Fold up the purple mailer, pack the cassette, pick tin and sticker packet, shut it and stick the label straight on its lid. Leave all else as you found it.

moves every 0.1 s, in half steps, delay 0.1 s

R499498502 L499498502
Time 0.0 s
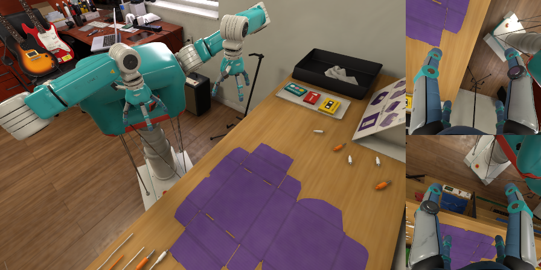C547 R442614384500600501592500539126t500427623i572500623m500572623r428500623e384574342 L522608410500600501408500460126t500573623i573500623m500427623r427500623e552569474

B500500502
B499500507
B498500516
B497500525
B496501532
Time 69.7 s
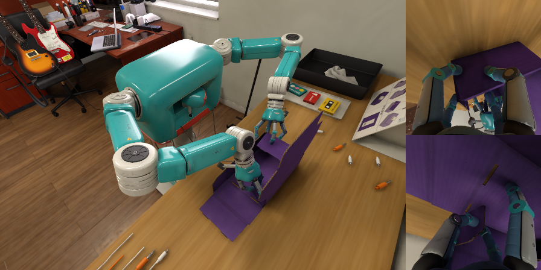C547 R533658331524594474589489545000t500503615i574500622m500513621r455500624e458592311 L560654382488582444599505487066t500533623i534500623m500454623r461500623e597603478

L491522503522488482500e492488443
L491524503524490482500t500498499e492488443
L493524504524490482500e488490442
L494520506522490484500t500498499m500503499
L494516506517490484500t500497499i497500499m500503499r508500498
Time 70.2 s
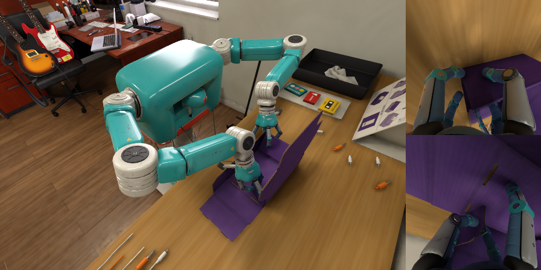C547 R533658331524594475589489545000t500504615i574500622m500513621r456500624e458592311 L559658383510592461599488496053t500530622i528500621m500463623r467500622e595599465

L496520507516492488500t500493498i492500498m500508498r513500497
L500512506513494491500t500492498i491500498m500509498r514500497
L500508508510496495500t500492498i491500498m500509498r514500497
L500504508507498496500t500492499i491500498m500508499r513500497
L502502509t500492498i491500497m500508498r514500496
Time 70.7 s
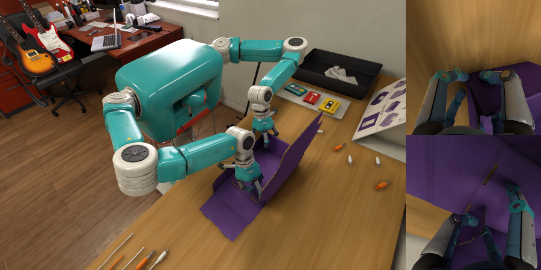C547 R533658331525594474589489545000t500503615i574500622m500513621r456500624e458591312 L558661385520594473598479500037t500523620i519500619m500473620r474500621e592598456

L502500509501500502500t500491498i491500497m500508498r518501494
L502500509501500504500t500491497i491500497m500509498r522501492
Rr497500499 L502500509t500491497i491500497m500507498r524501490
Rr495500498 Lt500491496i490500496m500506498r526501489
Rr494500497 Lt500491496i490500495m500506498r528501487
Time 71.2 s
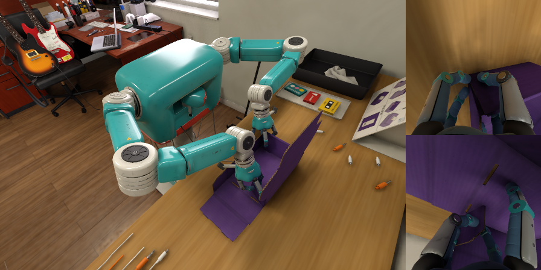C547 R533658331525594475589489545000t500504615i574500622m500513621r455500624e458591312 L558661387519594473598480499023t500518621i514500619m500482619r472500623e593598457

Rr494500498 Lt500491496i489500494m499507497r529501486
Lt500490495i488500493m499508496r531501484
Rr497500501 L503500503499500504500t500489495i487500493m499509496r532501484
L505498504493500508500t500489494i486500492m498510495r533501483
L505496504490498512500t500488493i485500491m498511494r533501481
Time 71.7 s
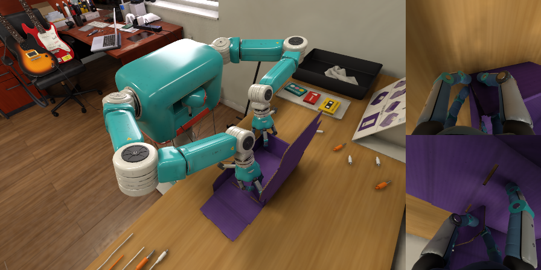C547 R533658331525594475588489545000t500503615i574500622m500513621r450500622e458591312 L558661387517594472598482499021t500517621i514500619m500483619r473500623e593598458

L503494503490498514500i485500491m498512494r533501481
L503492503488498513500t500488494i484500490m498513493r533501480
L504490501488498511500i483500489m497513492r533501480
L504488499488500511500t499488494i482500488m497514491
L504486499488500513500i481500487m497515490r530501480
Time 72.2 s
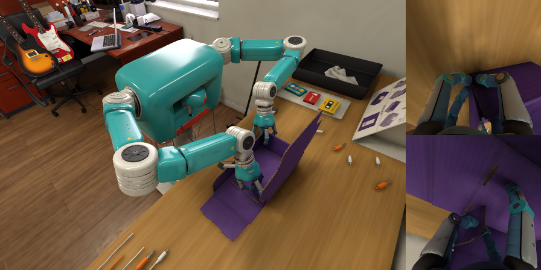C547 R534658331525593475588489545000t500504614i574500622m500514621r450500622e458591312 L558661387507593463600493501017t500514619i512500619m500484618r479500622e595601465

L504488499489498509500t499488493i480500486m497516490r529501480
Lt499488492i480500485m497516489
Rr505500501 Lt499488492m498513491r522500484
Rr508500501 Lt499487492i481500486m498512492r523501483
Rr510500502 Lt500485490i480500484r525500481
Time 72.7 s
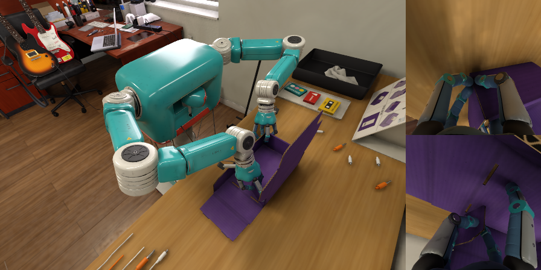C547 R534658331525593475589489545000t500504614i574500622m500514621r451500623e458591312 L558660388503591459600498502009t500512618i509500617m500490614r486500619e596602470

Rr512500501 Lt500485489i479500483m500511493r526500480
Lt500485489i479500483m500511493r527500479
Rr507500499 L502492494501500496500t500484488i478500482m500512493r528500477
L500494494507500492500r529500476
L499496496510502486500t500484488i478500481m500512492r530500475e493484467
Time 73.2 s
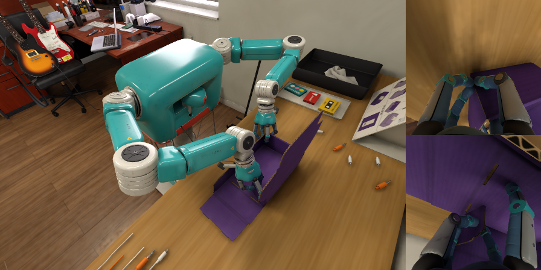C547 R534658331525593474589489545000t500503615i574500622m500513621r459500624e458591312 L558661388504592461600496502005t500511617i508500616m500493613r486500619e596602469

L499498496513502485500i477500480m500513491r530500474
R498528499 L499498496513500483500t500483487i477500479m500514490r531500473
R498520499 L499500496513500483500i476500479
R500510500 L499502498510500488500t500483486i476500478m500515489r531500472
R502502501 Lt500482486r532500471
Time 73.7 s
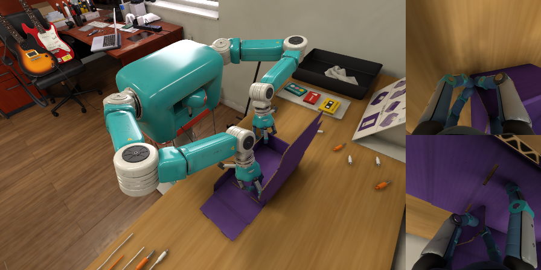C547 R534658331524593474589489544000t500503615i574500622m500513621r460500623e458592312 L558661388517595473598482500004t500510617i507500616m500493613r486500619e593598460

R502498501r488500499
Rr483500498 L501502498501500498500
Ri499500501r482500498
Ri498500501r483500497
Ri497500501m500482490r490500499
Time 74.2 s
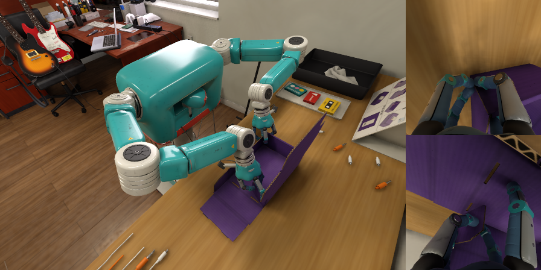C547 R534657331525592471589490545000t500503615i576500622m500513621r447500622e458591312 L558661388518595473598481500003t500510617i507500616m500493613r486500619e593598458

R499500502t500504496i499500500m500491495r499500500
R499498502t500499500i500500499m500499500r506500501
R499490502t500498501i501500500m500501500r505500501
R499482502t500495504i494500501m500503501r507500501
R499460504t500489507i485500501r514500501
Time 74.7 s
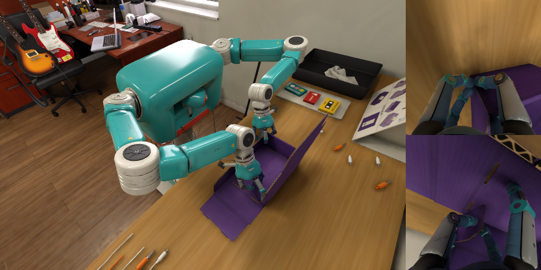C547 R534656331525592471589490545001t500501616i576500622m500515622r446500622e458591312 L558661388518595473598481500003t500510617i507500616m500493613r486500619e593598458

R496434505r514500501
R499432510503484503500i488500500r513500501e490460505
R507452519506460508500i489500500r512500500e489476501
R511466524507446511500i488500500r512500500e498492501
R513472525507442512500i488500500r511500499
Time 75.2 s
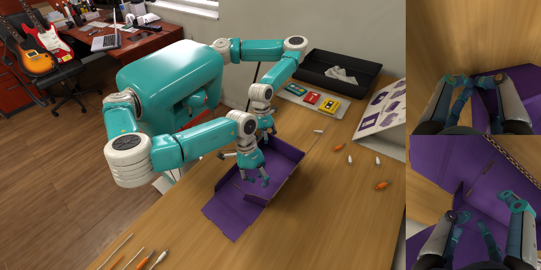C547 R535643334526594478579492561013t500490623i556500623m500517623r464500624e456584313 L558661388518595473598481500003t500510617i507500616m500493613r486500619e593598458

R515470526507440511500i488500500r506500500
R517470528507440511500i488500500r504500500
R538478541508440507500i488500500
R571486561510440503500i488500500
R594492577513440500500i488500500
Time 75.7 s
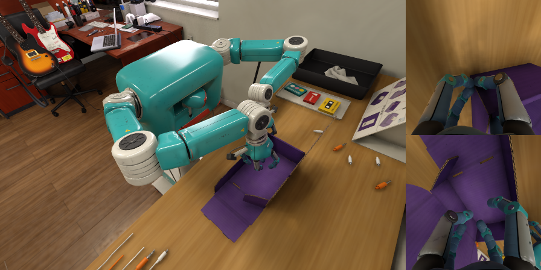C547 R542636344525597500536491593013t500490623i538500623m500517623r473500623e460584314 L558661388519595473598481500003t500510617i507500616m500493613r486500619e593598458

R601494581515440498500t500491501i486500500m500506501r505500500e595526566
R574496560511456499500t500483501i493500500m500510501r501500500
R533496529502480499500t500484500m500509500
R505498506501496498500r498500500 Lt500485488i479500483m500512491r529500476
R499496498 Lt500482486i476500479m500516488r532500472
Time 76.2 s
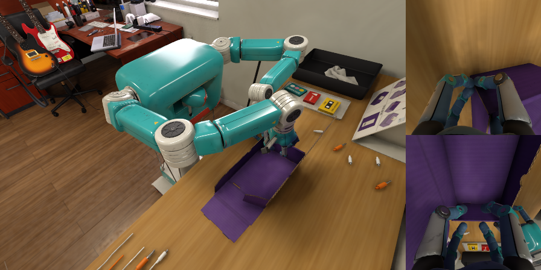C547 R560636359522596517500483599036t500475624i526500623m500525623r474500623e479590328 L559661388519594473598481500003t500510617i507500615m500493613r486500619e593597458

Rt500499500
hold
hold
R498496501
hold
R498496501
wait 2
Rt500511500i489500500m500490501r510500500
Rt500516500i491500501m500491501r509500501
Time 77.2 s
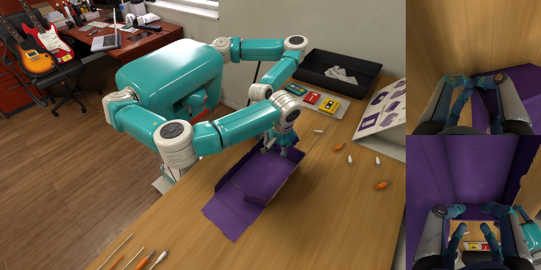C547 R560635359522596517500483599040t500473623i526500623m500526623r473500623e479590327 L559661388519594473598481500003t500510617i507500615m500493613r486500619e593597458

Rt500517499i491500501m500491501r509500501
Rt500515497i489500499m500489499r511500499
Rt500509498i487500497m500488498r512500498
Rt500505499i487500497m500487497r513500497
hold
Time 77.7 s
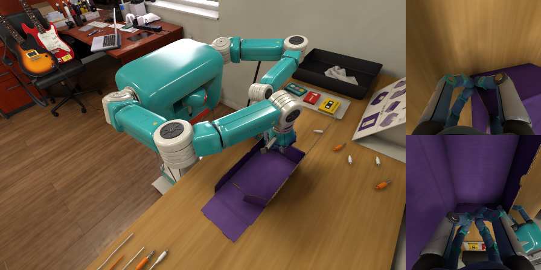C547 R560635359522596517500483599003t500495622i510500623m500511623r489500623e479590327 L559661388519594473598481500003t500510617i507500615m500493613r486500619e593597458

Ri494500498
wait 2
R529508521496498505500t500502501i494500499m500496500r506500499
R558520543491498508500
R569524554489498509500t500501500i496500498m500498499r504500498
R563524548491500510500t500504497i490500495m500493496r509500495
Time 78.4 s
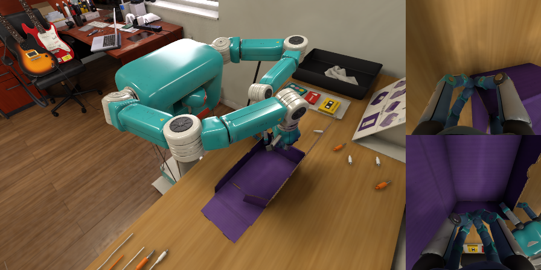C547 R566638363519597514500485599000t500495624i509500625m500507624r491500625e486591335 L558661387518594473598481500003t500510617i506500615m500493613r486500619e593597458

R539526531494500506500t500505497m500492496r510500495 Li477500480m499516487
R515528513
R502524499r509500496
R500522500
R500520500t500504498i492500496
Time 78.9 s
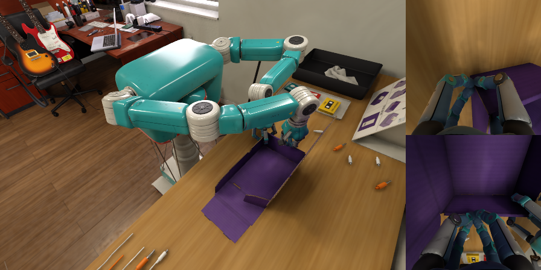C547 R574645370514599510500490600000t500495623i508500624m500506624r492500625e495595352 L558661388519595473598481500003t500510617i506500615m500493613r486500619e593597458

R500528500t500515490i475500483m500477484r525500483
R500536500t500527478i461500464m500463465r539500463
R500542500t500532468i456500448m500458449r544500447
R500544500t500531470m500458451r543500449
Lt500482485i478500481m500515488r532500470
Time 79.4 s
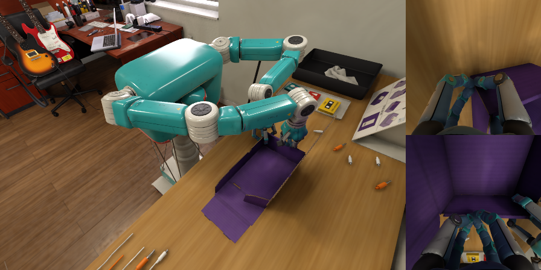C547 R574646370516598510499490600000t500498622i507500624m500505623r493500623e495596351 L558661388519594473598480500003t500510617i506500615m500494613r486500619e593598458

R502542499i457500449m500459452
hold
hold
Lt500486489i482500486m500512491r528500477
Rt500526476i460500458m500462460r539500459 Lt500494496i492500495m500505497r512500493
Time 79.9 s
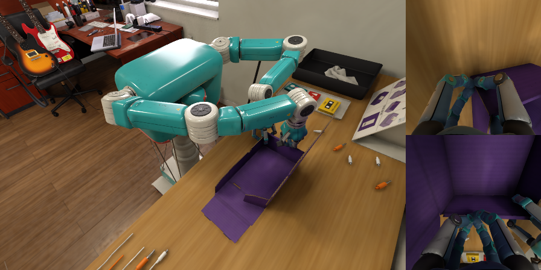C547 R574646370516598510499490600000t500498621i507500624m500505622r494500623e495596351 L559661388519595473598480500003t500510617i506500615m500494613r486500619e593598458

Rt500521483i465500469m500468471r534500470 Lt500501500i501500500m500499500r499500500
Rt500515488i472500478m500475480r526500479 Lt500502500i502500500m500498500r498500500
Rt500510493i481500487m500484489r518500488 Lt500503500i503500500m500497500r497500500
Rt500503497i491500495m500494496r508500496 Lt500503500i503500500m500496501r497500500
Rt500501499i495500498m500498499r504500499 Lt500515504i517500505m500484506r486500502
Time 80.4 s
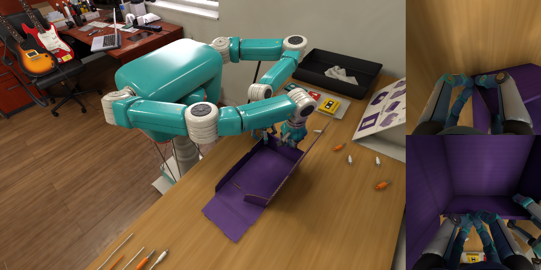C547 R574646370516598510499490600000t500497622i507500623m500505622r493500623e495596351 L558661388519595473598480500008t500513617i508500615m500492613r483500620e593598458

Rt500513491i479500486m500482488r520500487 Lt500521505i520500506m500481508r482500502
Rt500525480i464500467m500467469r534500468 Lt500516504i519500506m500482507r482500502
Rt500531471i458500451m500460454r541500453 Lt500508502i513500503m500487504r492500501
Lt500502501i508500502m500492503r498500501
L505498497r502500501
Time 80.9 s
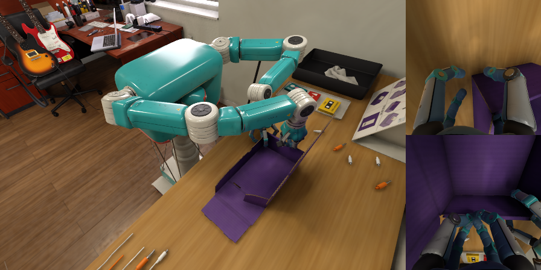C547 R574646370516598510499490600000t500497621i507500622m500505621r493500622e495596351 L558661388519595473598480500047t500532622i529500622m500472621r465500622e593598458

R501540498i458500452m500461455r541500454 L507498498m500497501
L507496498r501500500
R501536498m500460455r542500454 L505496497
R502520501t500530473i457500452 L504492499
R500498500501498502500t500526477i461500460m500464463r538500462 L502488499
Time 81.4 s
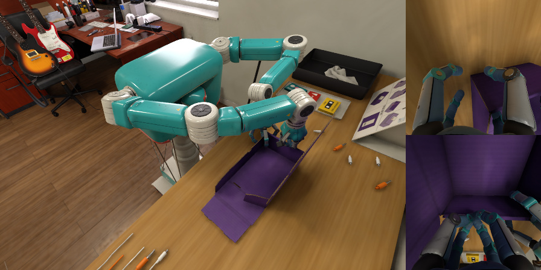C547 R574646370516598510499490600000t500498621i506500622m500505621r494500622e495596351 L558660388519595473598480500053t500533623i533500623m500467623r466500623e593597458

R490470493t500521483i466500470m500469473r533500472e492476485 L502478499
R473444477499500502500t500516488i474500479m500476481r526500480 L500466500
R448442459494502506500t500510494i482500488m500485490r517500489 L498448501
R424462446492500512500t500503498i492500496m500494497r508500496 L499438502
R414474438491500516500t500501499i496500498m500498499r504500498 L502432501
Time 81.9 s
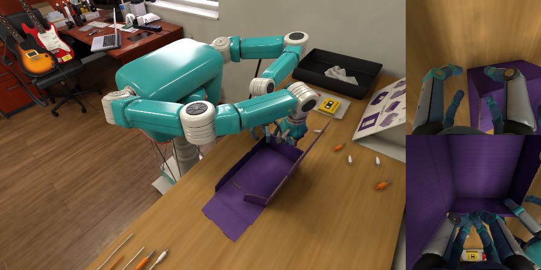C547 R569638365513599508499492600000t500497621i507500623m500505622r493500623e491590344 L559653388519595473598481500053t500533623i533500623m500466623r466500623e593593459

R412476438488500517500r504500498e448474438 L500432500
R412480438492500514500t500502498e443476439 L499454502
R413486436495500509500t500502498e432484434
R412494433e423494431
R412496433499500502500e415494435
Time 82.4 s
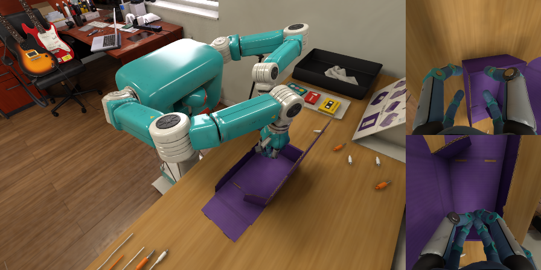C547 R545633347501600501499499600000t500495622i509500624m500507623r491500624e475584326 L559640388518595473598481500053t500533623i533500623m500466623r466500623e592586461

R412498433e413496442
R417498437
R446498458t500499501i498500500m500500501r502500500 L498498501
R479498485
Rm500499501r502500500
